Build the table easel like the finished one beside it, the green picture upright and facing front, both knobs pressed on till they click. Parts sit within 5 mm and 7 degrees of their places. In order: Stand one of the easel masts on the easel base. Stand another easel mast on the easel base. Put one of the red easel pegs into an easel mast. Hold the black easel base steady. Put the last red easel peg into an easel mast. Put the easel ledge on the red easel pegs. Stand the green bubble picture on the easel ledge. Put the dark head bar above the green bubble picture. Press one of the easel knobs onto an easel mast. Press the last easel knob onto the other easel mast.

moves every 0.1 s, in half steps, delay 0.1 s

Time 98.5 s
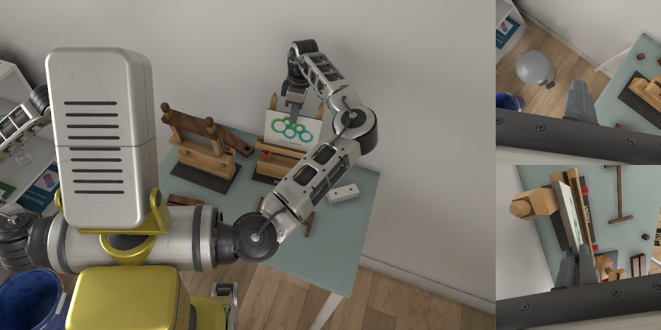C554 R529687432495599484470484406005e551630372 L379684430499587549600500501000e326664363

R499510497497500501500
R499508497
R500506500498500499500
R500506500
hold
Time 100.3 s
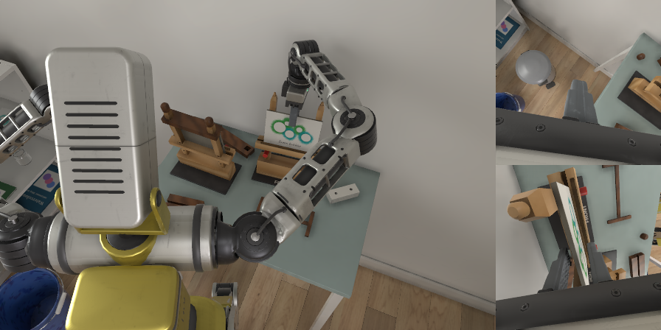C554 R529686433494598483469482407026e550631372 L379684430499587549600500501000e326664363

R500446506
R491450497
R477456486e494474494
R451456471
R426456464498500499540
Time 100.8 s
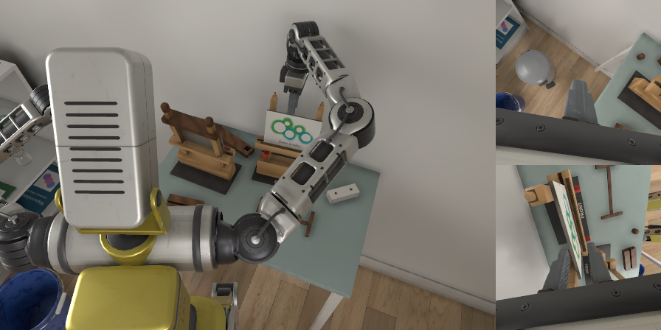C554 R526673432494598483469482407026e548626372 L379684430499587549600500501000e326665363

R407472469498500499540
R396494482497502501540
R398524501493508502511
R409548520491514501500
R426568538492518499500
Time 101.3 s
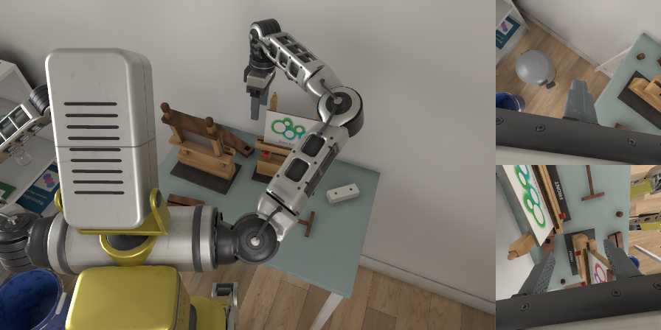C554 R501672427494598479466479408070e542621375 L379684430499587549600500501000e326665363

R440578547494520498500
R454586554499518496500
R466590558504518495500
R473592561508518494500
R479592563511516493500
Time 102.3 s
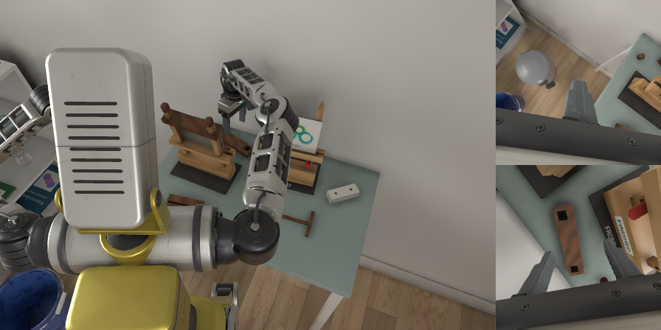C554 R483719456497600492438492422070e513645396 L379684430499587549600500501000e326665363

R502552520512506496500
R503526510507504498500
R501508503504502499500
hold
hold
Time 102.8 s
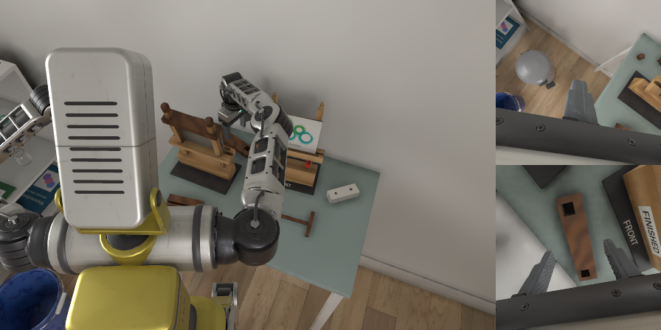C554 R483729460500600500434500425070e510652397 L379684430499587549600500501000e326665363

hold
hold
R500518500
R500536500
R500556500
R502562501501500498500
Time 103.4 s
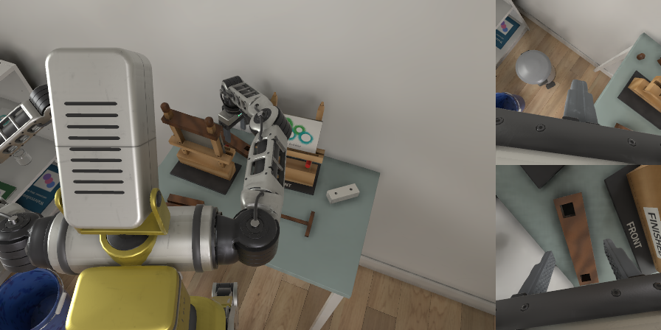C554 R484733460500600500434500425070e509654397 L379684430499587549600500501000e326665363

R503558499
R500548500
R500536500
R500524500
R500512500
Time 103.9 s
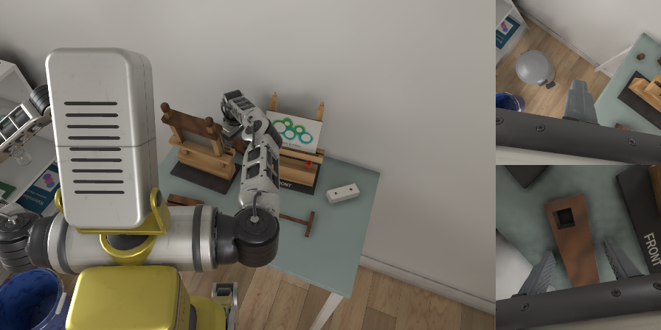C554 R484747460500600500434500425070e504664396 L379684430499587549600500501000e326665363

hold
hold
R500500500500500500460
R500500500500500500460
R500500500500500500460
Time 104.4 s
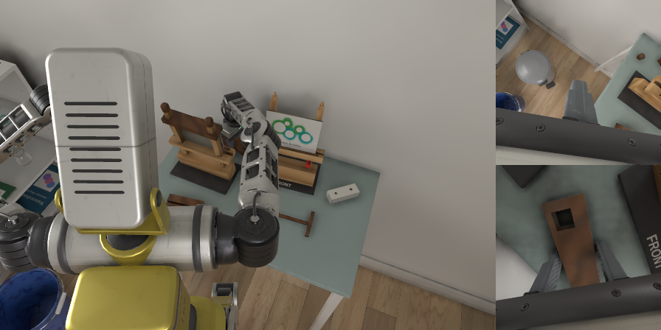C554 R484747460500600500434500425042e503665396 L379684430499587549600500501000e326665363

R500500500500500500490
R500500500500500500490
R500500500500500500490
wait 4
R500482500
R500464500
R499442497501498496500
R494430494501494492500e518436502
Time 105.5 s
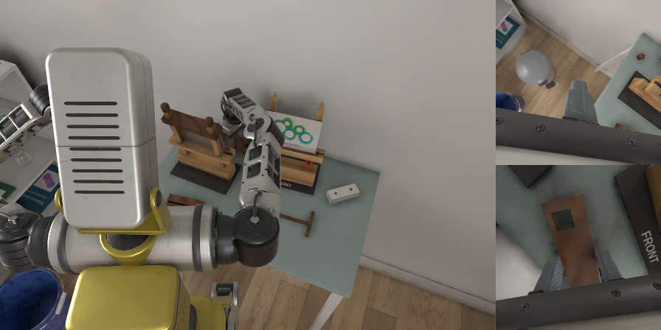C554 R484743460501600500434501424042e505662396 L379684430499587549600500501000e326665363

R490412486500492487500e509422503 Le500498500
R487402477494490485500
R489396469486490491500
R493398464478490497500
R496398463477490507500
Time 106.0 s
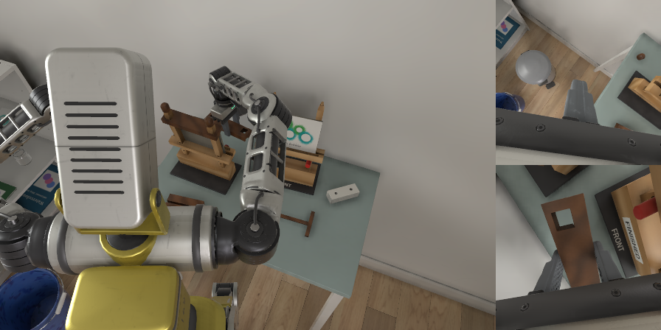C554 R481718454510599495441502419042e508644396 L379684430499587549600500501000e326664363

R498398461478490514500
R505400461483490518500
R511402461490490516500
R521402463496488513500
R529404463501488511500
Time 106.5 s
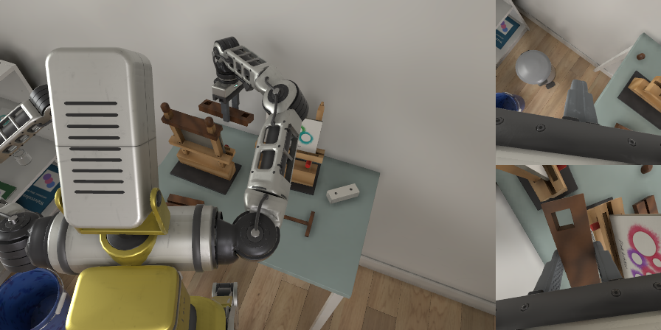C554 R482691444500598482450484415042e516631392 L379684430499587549600500501000e326664363

R539410465504488508500
R549414466505488504500
R559420469508488503500
R569428471510488501500
R581440473511488499500
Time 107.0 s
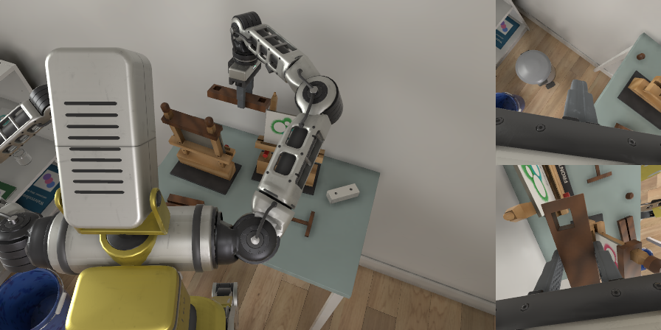C554 R495668435496599487461487409042e532619381 L379684430499587549600500501000e326664363

R589448475511490498500
R594460477512490496500e557490443
R597472480512492496500
R599488483507494498500
R594502485503498499500
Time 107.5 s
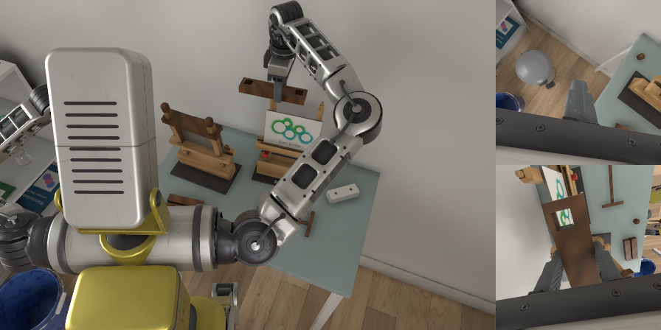C554 R519657428499600498469498405042e548616366 L379684430499587549600500501000e326664363

R571512490
R542516493
R518512498
hold
hold
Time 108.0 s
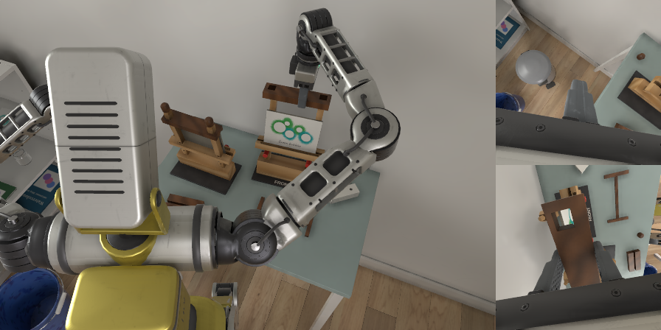C554 R533660426500600498470498405042e555621360 L379684430499587549600500501000e326664363

hold
R502506511
R507514523
R510518533501500503500
R511516537
R511516537
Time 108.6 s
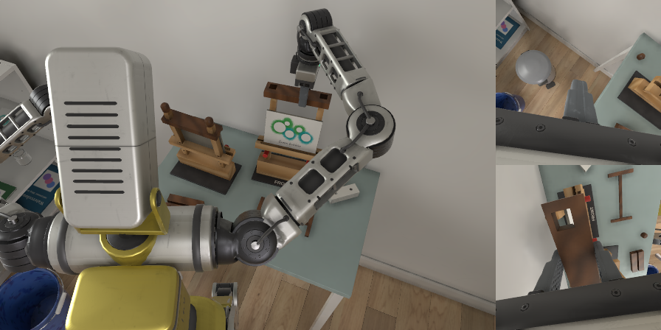C554 R534662430499600498470498405042e554622363 L379684430499587549600500501000e326664363

R509516535502500501500
R505516523
R501512509
R500508500
R501508498
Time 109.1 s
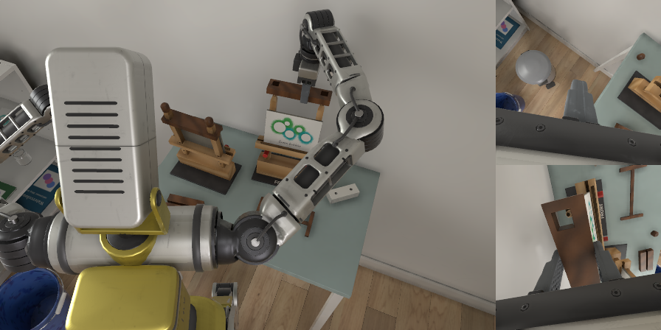C554 R536666437498600499470499405042e551623368 L379684430499587549600500501000e326664363

R501510498499500502500
R499510497497500501500
R499514497496500501500
R499520496493500502500
R499526496490500503500
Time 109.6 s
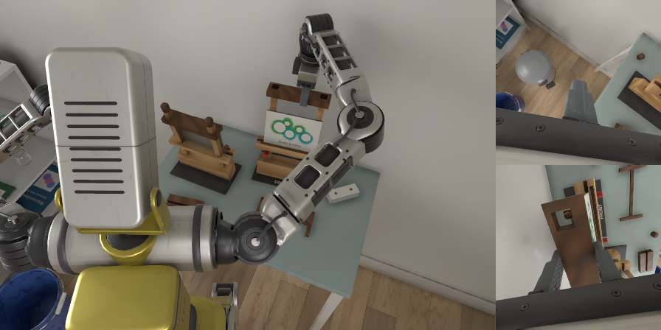C554 R536669437498600498470497405042e551624368 L379684430499587549600500501000e326664363

R497530495488500504500
R497532495488500504500
R497532495490500503500
R498532493493500502500
R497532495e502504501
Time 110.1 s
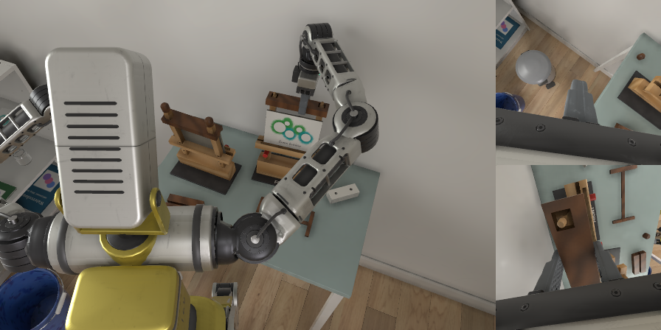C554 R536677435494599488470487405042e550628371 L379684430499587549600500501000e326664363

R499526496
R499516497
R501514498
R499512497
hold
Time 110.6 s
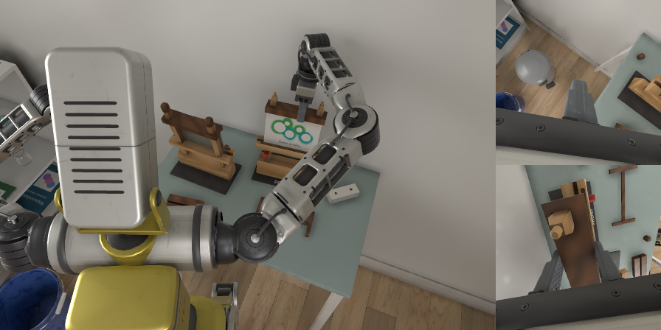C554 R535684434494599486470485406042e551629371 L379684430499587549600500501000e326664363

R500504500499500502500
hold
hold
R500504500499500502522
hold
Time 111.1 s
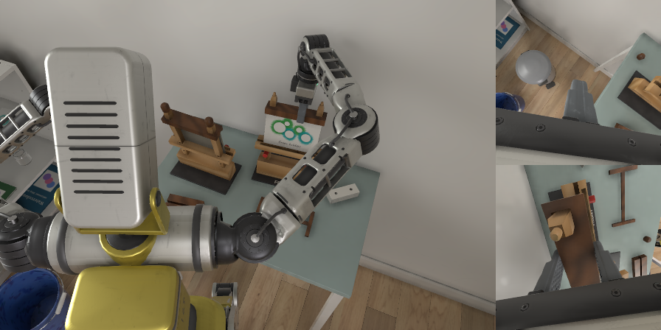C554 R535684434495599486470485406042e551629371 L379684430499587549600500501000e326664363

hold
R498500499502500501500
hold
hold
hold
